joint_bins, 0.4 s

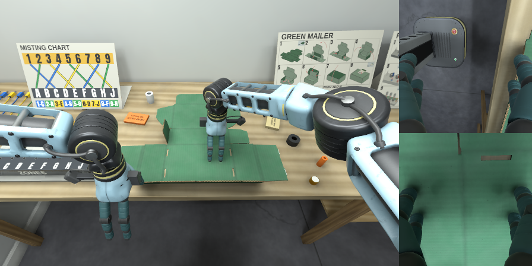R joints 90 5 -118 54 -73 68 45, 567 -53 15, 1 0 -100, -100 0 -1, 112, tips 18 -66 131, 19 66 131, -19 66 131, -19 -66 131. L joints 121 52 -127 136 -78 72 75, 306 173 107, -11 2 -99, 99 1 -11, 112, tips 19 66 131, 19 -66 131, -19 -66 131, -19 66 131. Torso joints 713. Base. Head 0 48. Camera 128 1 561, 66 0 -75, 0 -100 0

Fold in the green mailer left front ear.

129 128 128 129 128 128 129 230 128 128 128 128 128 128 128 128 128 128 128 128 79 141 135 122 61 114 138 255 128 128 128 128 128 128 128 128 128 128 128 128 127 128 128 128 128 128
